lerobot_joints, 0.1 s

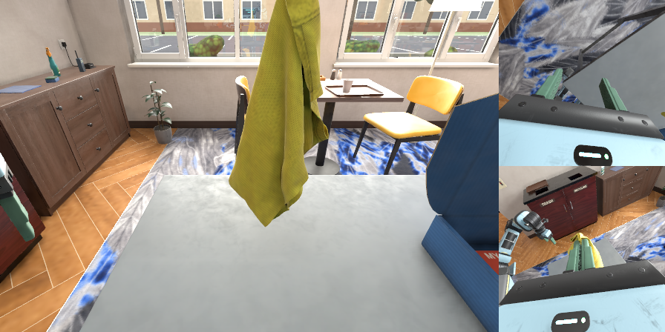R joints 148 21 -54 49 116 -82 -27, 618 -85 543, 27 87 -42, 96 -30 1, 2. L joints 140 65 -83 113 -74 108 -89, 447 336 199, -1 0 -100, 64 -76 -1, 70. Torso joints 304. Base. Head 0 32. Camera 235 0 447, 85 0 -52, 0 -100 0
{"right_j1.pos": 148.0, "right_j2.pos": 20.6, "right_j3.pos": -54.2, "right_j4.pos": 48.6, "right_j5.pos": 116.0, "right_j6.pos": -82.0, "right_j7.pos": -27.4, "right_grip.pos": 2, "left_j1.pos": 140.2, "left_j2.pos": 65.0, "left_j3.pos": -83.2, "left_j4.pos": 112.7, "left_j5.pos": -74.5, "left_j6.pos": 107.6, "left_j7.pos": -89.4, "left_grip.pos": 64, "t1.pos": 303.9, "forward.pos": 0.0, "left.pos": 0.0, "turn_left.pos": 0.0, "pan.pos": -0.1, "tilt.pos": 31.5}

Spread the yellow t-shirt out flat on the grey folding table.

{"right_j1.pos": 146.6, "right_j2.pos": 22.6, "right_j3.pos": -53.0, "right_j4.pos": 48.7, "right_j5.pos": 117.1, "right_j6.pos": -85.5, "right_j7.pos": -30.1, "right_grip.pos": 0, "left_j1.pos": 140.2, "left_j2.pos": 65.3, "left_j3.pos": -83.2, "left_j4.pos": 112.6, "left_j5.pos": -74.6, "left_j6.pos": 107.7, "left_j7.pos": -89.8, "left_grip.pos": 64, "t1.pos": 303.9, "forward.pos": 0.0, "left.pos": -0.1, "turn_left.pos": 0.0, "pan.pos": -0.1, "tilt.pos": 31.7}
